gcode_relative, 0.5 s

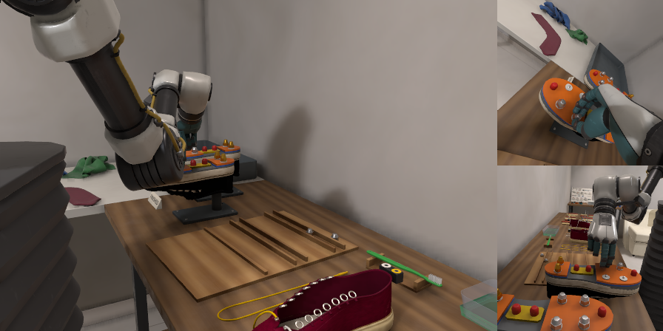R 578 -279 169, 0 0 -100, 94 35 0, 10, tips 15 33 124, 24 56 125, 6 58 125, -10 40 60, -21 40 55. Base. Camera -496 -360 418, 97 -9 -24, -10 -100 -1

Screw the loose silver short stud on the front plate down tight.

G91 G1 X-0.8 Y-0.1 Z-0.2 A0.1 B0.2 C-59.6 S0.0
M100 (thumb) -0.4 -0.1 0.6
M100 (index) -0.3 0.7 0.8
M100 (middle) 0.0 -1.1 0.2
M100 (ring) 0.1 0.9 -3.8
M100 (little) -0.7 0.5 -2.6
